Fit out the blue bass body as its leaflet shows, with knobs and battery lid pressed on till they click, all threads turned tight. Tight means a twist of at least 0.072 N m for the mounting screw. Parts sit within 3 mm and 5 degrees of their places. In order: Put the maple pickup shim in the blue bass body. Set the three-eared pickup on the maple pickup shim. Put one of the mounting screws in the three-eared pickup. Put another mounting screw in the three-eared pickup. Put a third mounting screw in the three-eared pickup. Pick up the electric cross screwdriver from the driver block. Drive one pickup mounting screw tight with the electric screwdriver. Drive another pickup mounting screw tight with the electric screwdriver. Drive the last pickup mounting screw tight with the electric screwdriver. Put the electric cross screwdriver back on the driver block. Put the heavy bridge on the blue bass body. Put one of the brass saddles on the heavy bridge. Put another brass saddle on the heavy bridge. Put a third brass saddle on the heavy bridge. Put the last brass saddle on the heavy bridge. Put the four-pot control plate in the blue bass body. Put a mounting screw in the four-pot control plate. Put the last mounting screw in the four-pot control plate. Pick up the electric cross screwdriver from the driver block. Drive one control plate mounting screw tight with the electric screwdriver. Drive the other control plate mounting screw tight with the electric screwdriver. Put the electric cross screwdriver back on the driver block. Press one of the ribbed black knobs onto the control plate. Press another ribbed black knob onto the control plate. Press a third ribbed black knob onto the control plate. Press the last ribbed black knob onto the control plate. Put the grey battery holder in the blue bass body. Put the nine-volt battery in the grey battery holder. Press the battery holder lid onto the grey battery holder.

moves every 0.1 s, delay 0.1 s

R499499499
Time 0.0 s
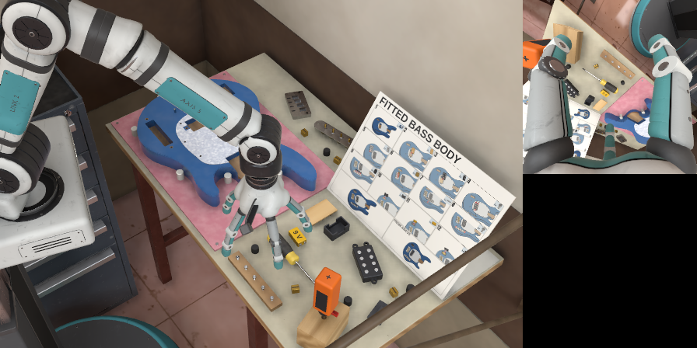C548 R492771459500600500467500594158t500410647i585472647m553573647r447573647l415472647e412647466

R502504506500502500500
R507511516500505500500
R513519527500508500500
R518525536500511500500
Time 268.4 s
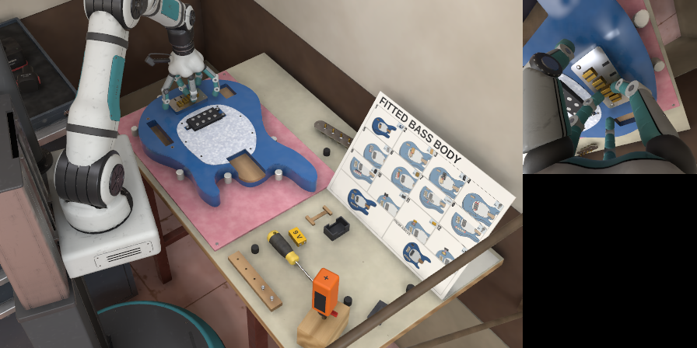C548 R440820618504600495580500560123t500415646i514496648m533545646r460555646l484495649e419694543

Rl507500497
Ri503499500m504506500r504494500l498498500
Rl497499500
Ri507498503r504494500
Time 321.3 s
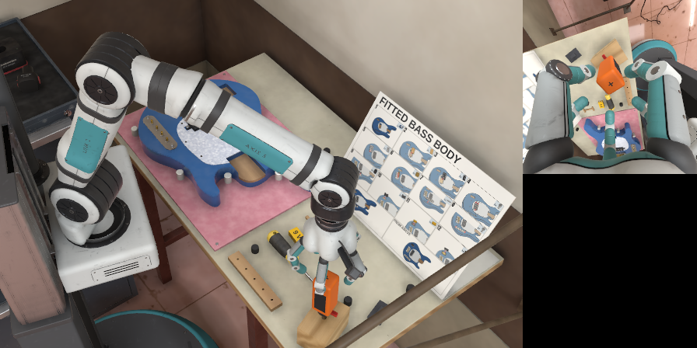C548 R524776439499600501417499556072t500455646i541486645m525535645r474535645l459487645e434674465

Rt500496501
hold
Ri501500500
R499500500t500501500i499501500m499499500r501499500l501501500
R498509499t500505500i495502500m497496500r503496500l504502500
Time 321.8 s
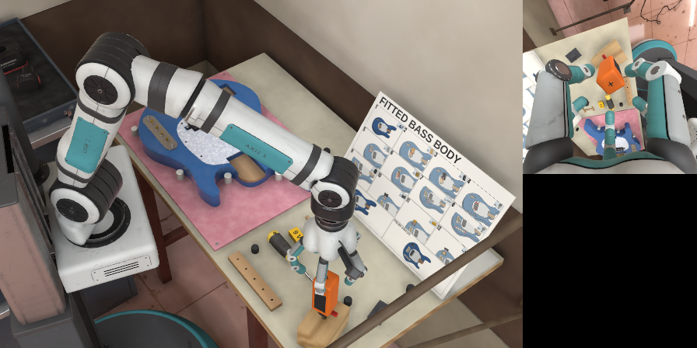C548 R524776439500600501417499556080t500452647i546485647m528539646r472539647l454485646e434674465

R498520498
R498530498t500505500i495502500m497496500r503496500l505501500
R499536499t500505500i495502500m497496500r503496500l505501500
R499539500499500499500t500505500i495502500m498496500r503496500
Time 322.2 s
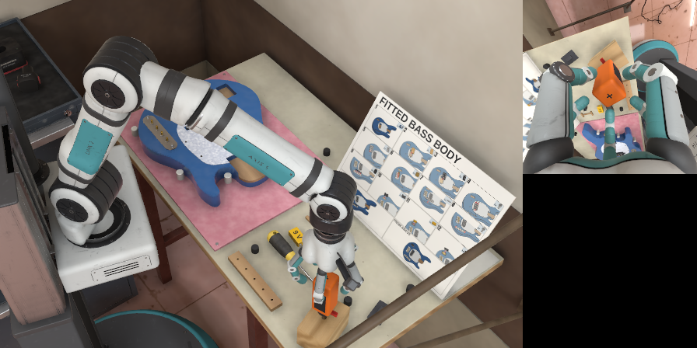C548 R523788438499600501417499556069t500458647i540487647m525534646r475535647l459486646e439676464

R499539500t500505500i495501500m498496500r503496500l504501500
R499533500t500505500i495501500m498496500r503496500l504502500
R499524500t500505500i495501500m497497500r503496500l504502500
R498512500t500505500i496502500m497497500r503496500l504502500
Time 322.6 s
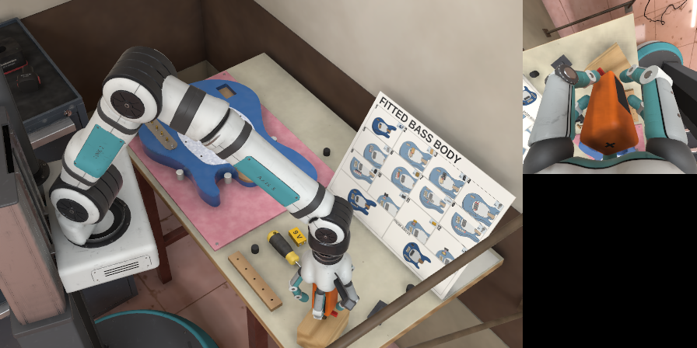C548 R523803438500600500417500556058t500464647i534489647m522530646r478530647l463488646e445680462

Rt500505500i496502500m497497500r503496500l504501500
Rt500505500i496502500m497496500r503496500l504501500
Rt500505500i495501500r503496500l504501500
Rt500500499i495501500m498496500r503496500l504501500
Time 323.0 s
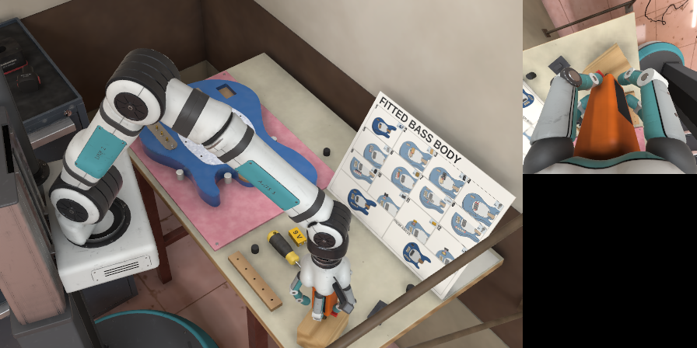C548 R523804438500600500417500556047t500469647i530491647m519526646r482526647l468490646e445680462

R499499500t500499500i495501500m498496500r503496500l504501500
Ri495502500m497496500r500500499l504501500
Ri500501500m499500500l504501500
Rt500502499i498501499m499499499r501498499l501500499
Rt500513494i483506491m490486492r511484492l516505492
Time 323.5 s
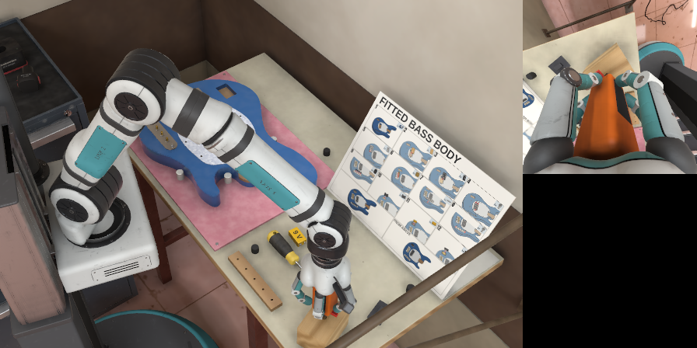C548 R523804438500600500417500556046t500468647i527491647m517524647r482525646l471491647e445680462

Rt500525487i466511478m480472479r521471480l532510480
Rt500533479i457514465m474464467r526464467l542514467
Rt500533480i458514466m477466469r524465469l541513469
Ri459513467m478466471
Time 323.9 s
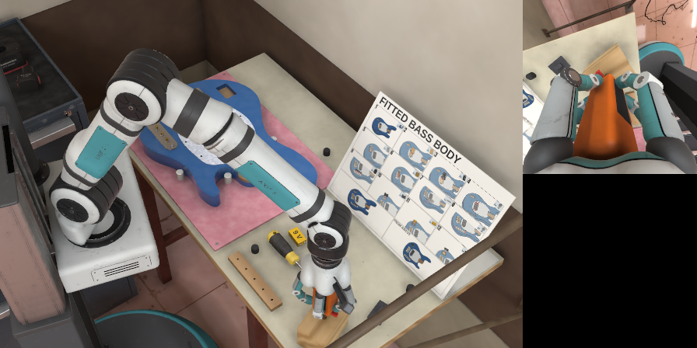C548 R523804438500600500417500556038t500470645i524493646m513522645r486521645l473492645e446680462

Rm479466471
hold
hold
R499497500
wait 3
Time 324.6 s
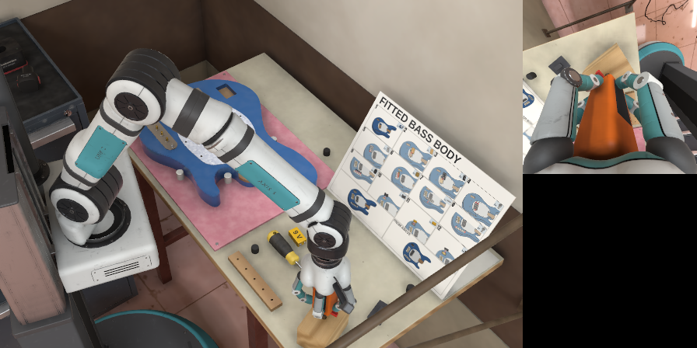C548 R523804438500600500417500556038t500470645i524493646m513522645r486521645l473492645e445680462

R499486500i459511467m480465471r521465469l541511469
R499472500
R499459500
R498451502
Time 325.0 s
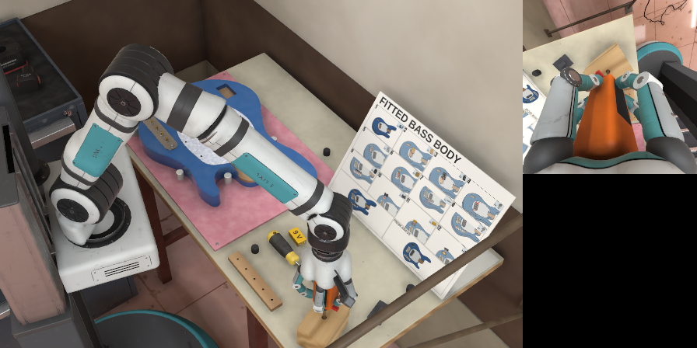C548 R523791438500600500417500556038t500470646i524492646m513521645r486521645l473491645e440677463

R490456513
R481467526
R473480536m481465472r521465470
R469490541
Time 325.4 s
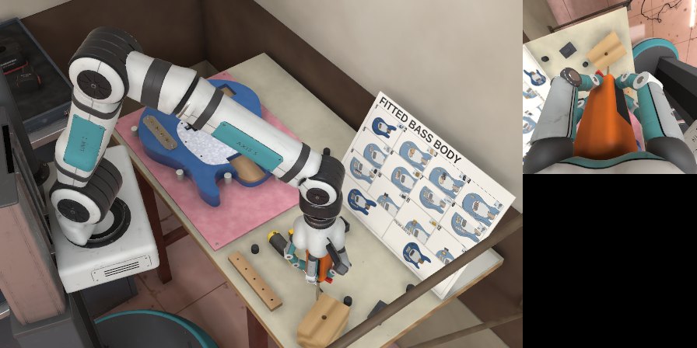C548 R516779448500600500417501556038t500470646i524492646m514521645r486521645l473491645e427671469

R468497543
R468499543
R468499543
R468499543
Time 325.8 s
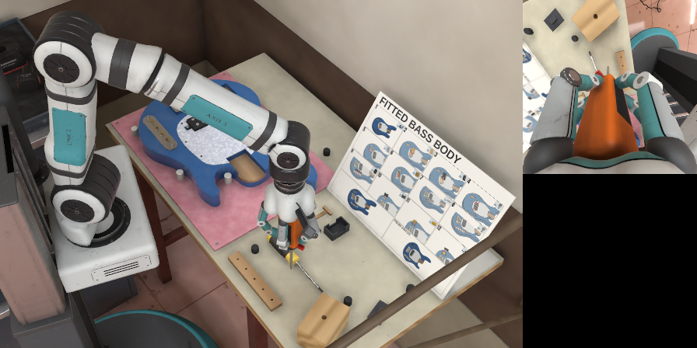C548 R501779470500600499417501556038t500470646i524492646m514521645r486521645l473491645e412669474

R468499543i458512466m482465472r520465470
R469499542
R469499542
R469500543
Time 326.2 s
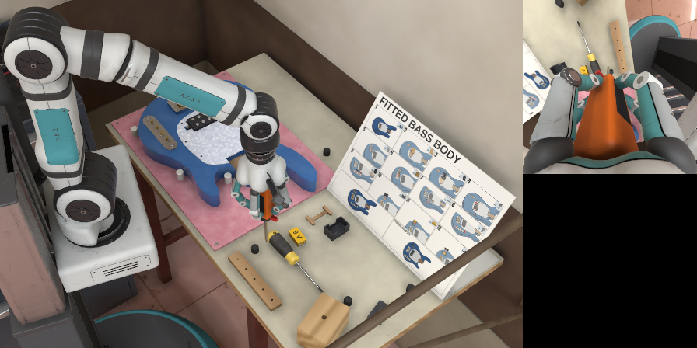C548 R489779486500600499417501556038t500470646i524492646m514521645r486521645l473491645e400668474

R469500543
R469499543m483465473r519465471
R469499543
R469499543
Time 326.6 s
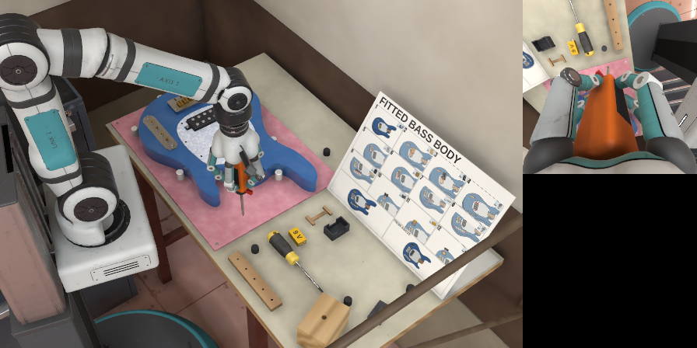C548 R473779508501600499417501556038t500470646i524492646m514521645r486521645l473491645e393669470

R469499542
R469499543
R469499543
R470499543
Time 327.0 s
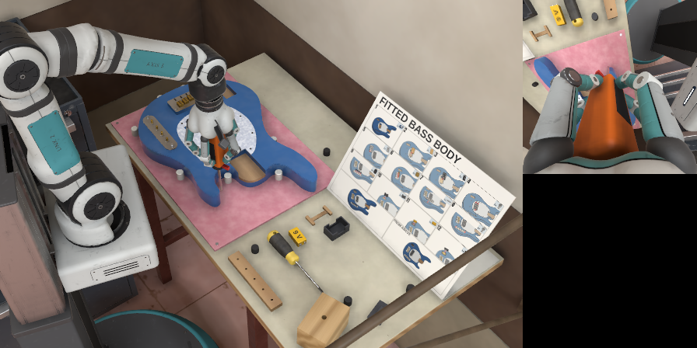C548 R460779527501600499417501556038t500470646i524492646m514521645r486521645l473491645e394669466

R470499543
R469499544m484465474r518464471
R469499544
R470499544
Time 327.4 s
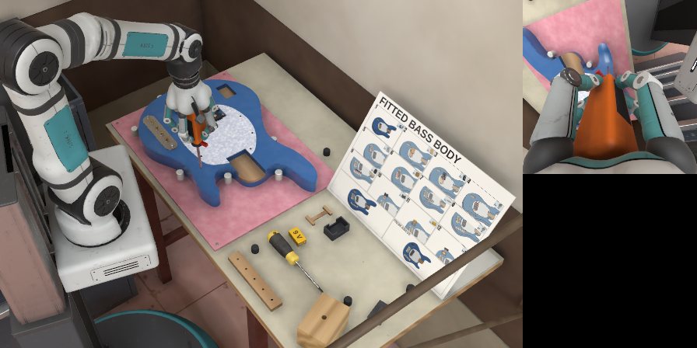C548 R448779544501600499417501556038t500470646i524492646m514521645r486521645l473491645e400668469

R470500543
R469500543
R470501542
R473503539
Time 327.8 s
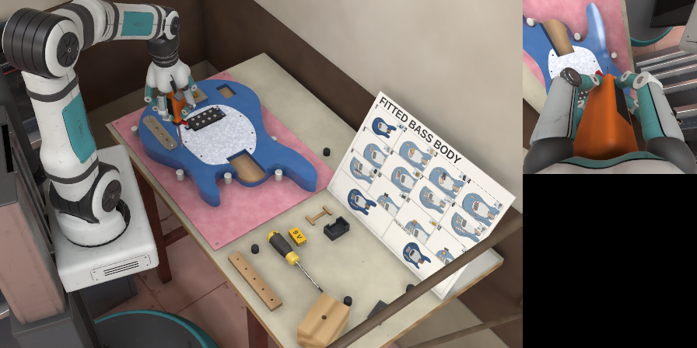C548 R434780563501600499417501556038t500470646i524492646m514521645r486521645l473491645e405668479

R480507528
R489509516i458511465m485465474r517464471l542511468
R496505506
R499501501
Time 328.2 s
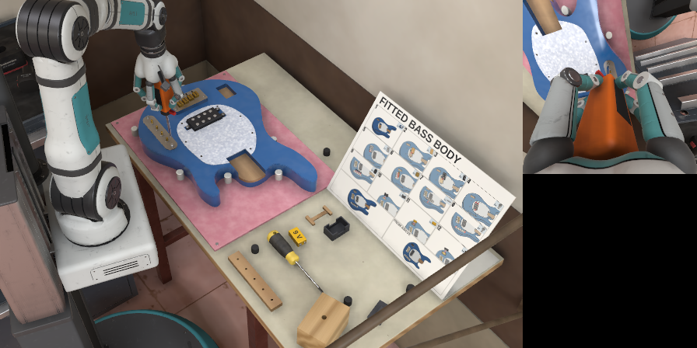C548 R428784571500600499417501556038t500470646i524492646m514521645r486521645l473491645e407669487

hold
R500498499501500500500
Rm486466475r517464472
hold
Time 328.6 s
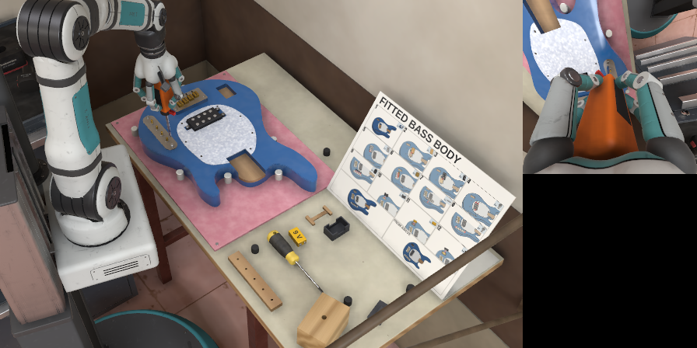C548 R428784571500600500417500556038t500470646i524492646m514521645r486521645l473491645e406669486

R500499499
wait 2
R500498499
R500499499
R500505498
R500512498i457511465m487466476r516464472
R501514498
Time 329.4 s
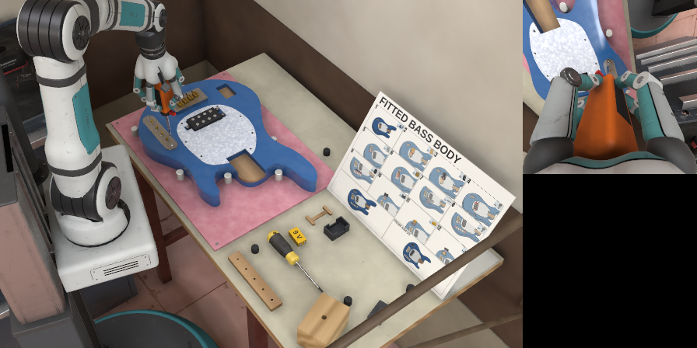C548 R428786571500600500417500556038t500470646i524492646m514521645r486521645l473491645e407669488

R501512498
R500508499
R499505499
R500503499
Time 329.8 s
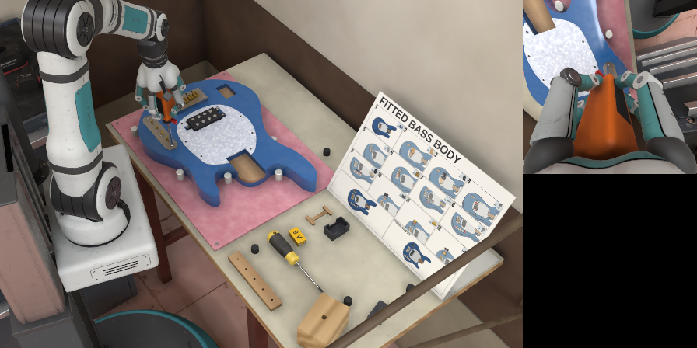C548 R429791571500600500417500556038t500470646i524491646m515521645r486521645l473491645e408670490

R500503498
Ri458511466m487466477r515464473
hold
hold
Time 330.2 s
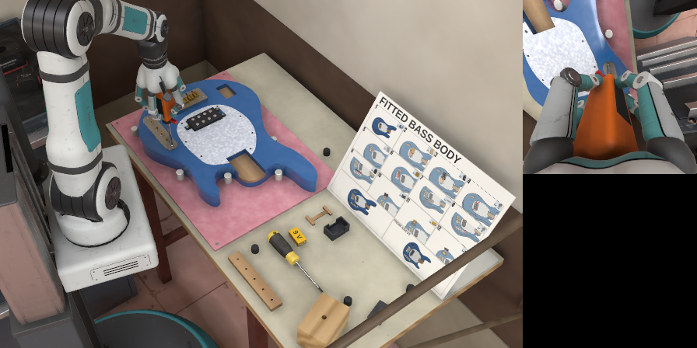C548 R429791571500600500417500556038t500470646i524491646m515521645r486521645l473491645e408670490

Rt500533479i457511465l542510468
R500503498
hold
hold
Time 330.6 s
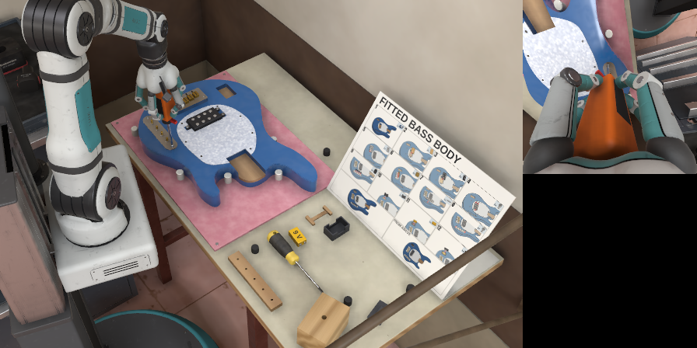C548 R428791571500600500417500556038t500470646i524491646m514521645r486521645l473491645e408670490

hold
hold
R500503498m488466477r514464473
hold
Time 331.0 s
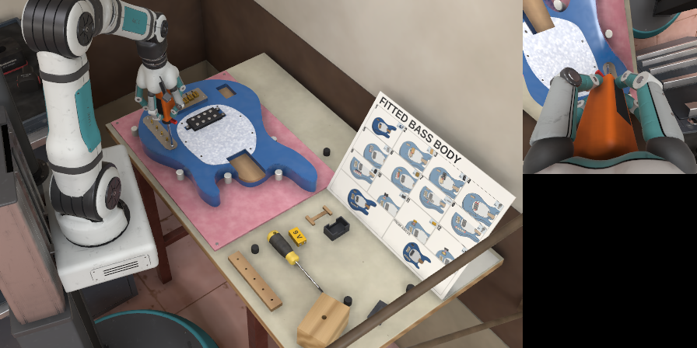C548 R428791571500600500417500556038t500470646i524491646m514521645r486521645l473491645e408670490

hold
hold
hold
Rm489466478
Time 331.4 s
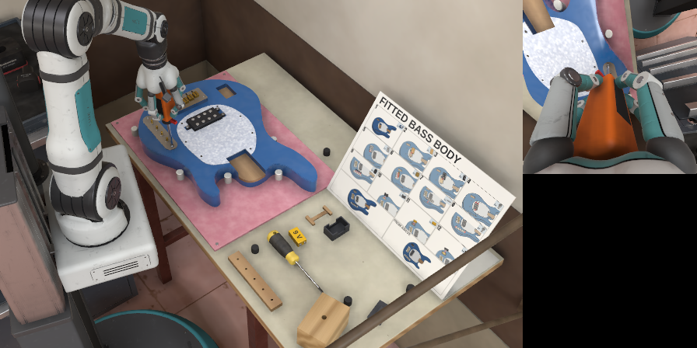C548 R428791571500600500417500556038t500470646i524491646m514520645r485520645l473491645e408670490

R501503498
hold
R500503499
hold
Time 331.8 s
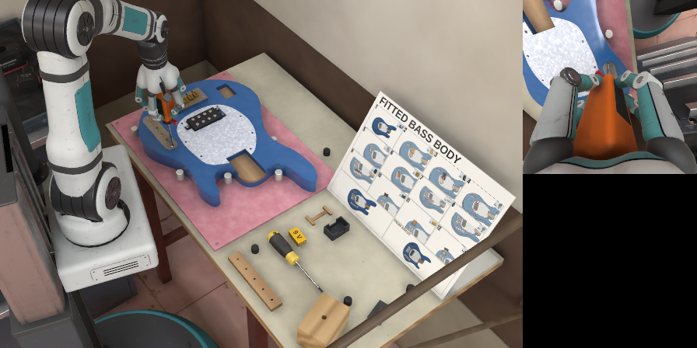C548 R429791571500600500417500556038t500470646i524491646m515520645r485520645l474491645e408670491

R500503498i458511466r513464473l543510467
hold
hold
hold
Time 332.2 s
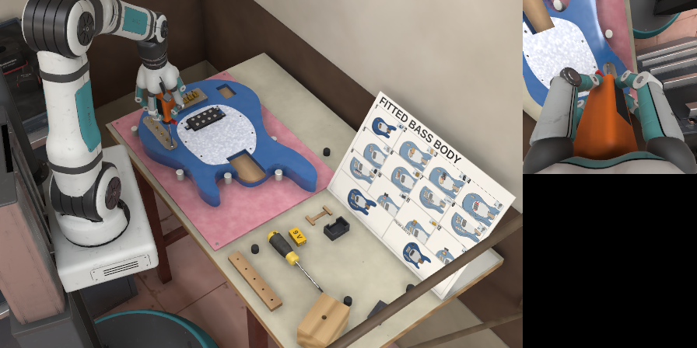C548 R428791571500600500417500556038t500469646i524491646m515520645r485520645l474491645e408670491

Ri457511465m490467479r513464474l542511468
R500503498
hold
hold
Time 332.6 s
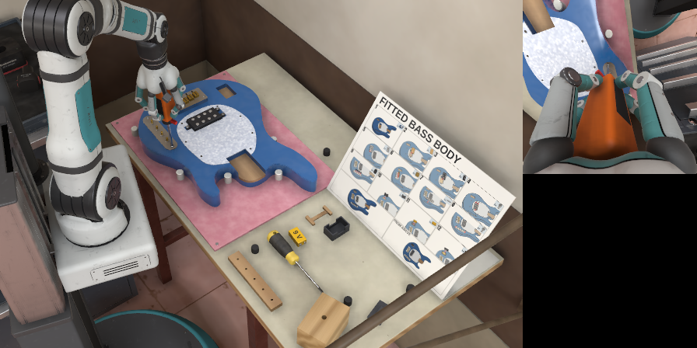C548 R428792571500600500417500556038t500469646i524491646m515520645r485520645l474491645e408670491

hold
Ri457510466l543510467
hold
R501503498
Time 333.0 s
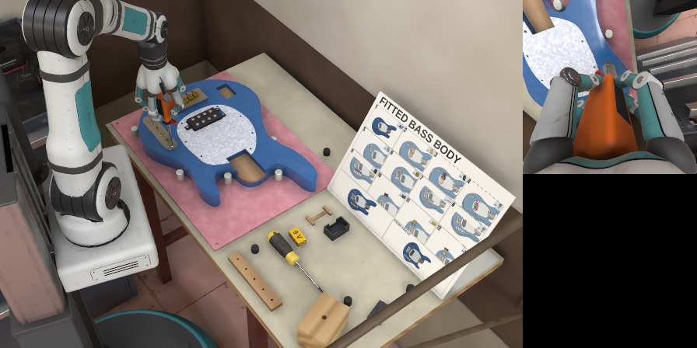C548 R428792571500600500417500556038t500469646i524491646m515520645r485520645l474491645e408670491

hold
R500503498
hold
hold
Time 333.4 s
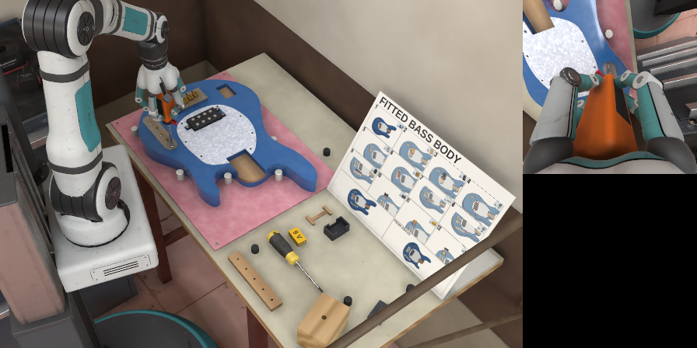C548 R428792571500600500417500556038t500469646i524491646m515520645r485520645l474491645e408670491

Rm491467480r512464474l542510468
hold
R500503498
hold
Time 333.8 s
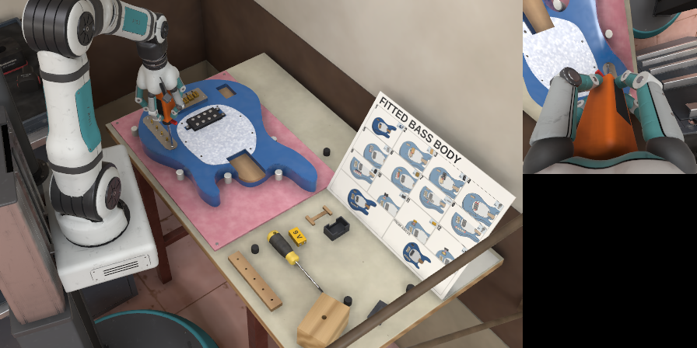C548 R428792571500600500417500556038t500469646i524491646m515520645r485520645l474491645e408670491

hold
hold
hold
hold
